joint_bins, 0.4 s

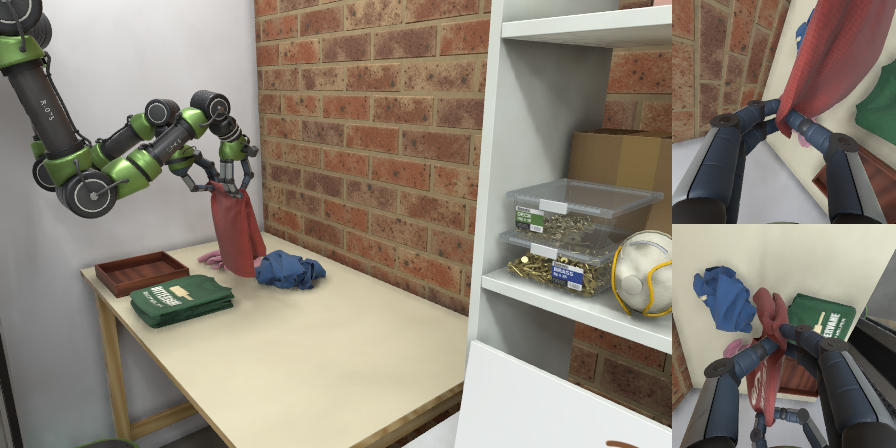R joints -12 10 116 9 -86 168, 537 -106 312, 0 -1 -100, -89 -46 0, 0, tips 0 -13 144, 12 3 146, -12 2 146. L joints -31 2 121 3 -112 54, 506 42 311, 71 14 -70, -61 -39 -69, 1, tips 0 9 144, 12 -10 146, -12 -8 146. Torso joints 789. Base. Camera 161 -1373 587, 45 85 -27, 88 -47 0

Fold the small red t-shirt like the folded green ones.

126 129 126 129 128 128 0 128 128 128 128 128 128 128 128 128 130 127 129 128 128 129 0 128 128 128 128 128 128 128 128 128 128 128 129 125
